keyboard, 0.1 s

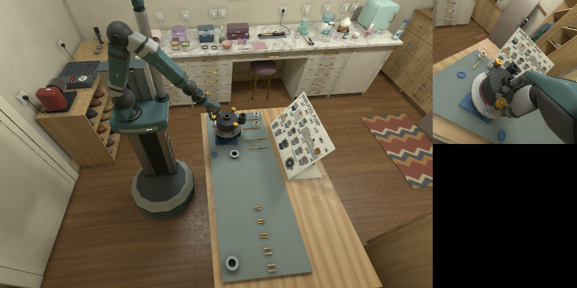R -20 849 880, 0 100 0, 100 0 -3, 1, tips 2 35 124, 29 57 126, 7 45 69. Base. Camera 1921, 0 78 63, 100 0 0

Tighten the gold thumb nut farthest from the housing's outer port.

> x1
